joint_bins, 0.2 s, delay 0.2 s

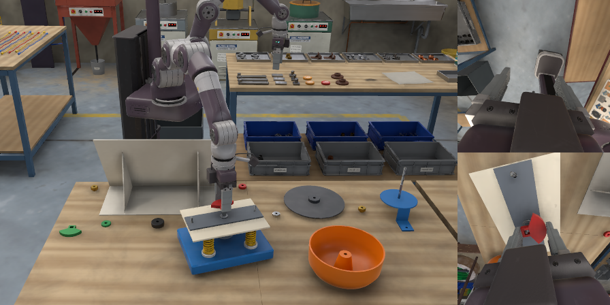R joints 54 53 15 63 0 50 95, 364 -604 162, 0 1 -100, -52 86 1, 50. L joints 18 17 1 113 0 50 -18, 400 300 333, 0 0 -100, 0 -100 0, 94. Torso joints 839. Base. Camera 625 -1752 914, -19 87 -45, 98 22 2

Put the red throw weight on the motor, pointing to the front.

128 130 128 127 128 127 128 109 128 128 128 128 128 128 128 255 128 128 128 128
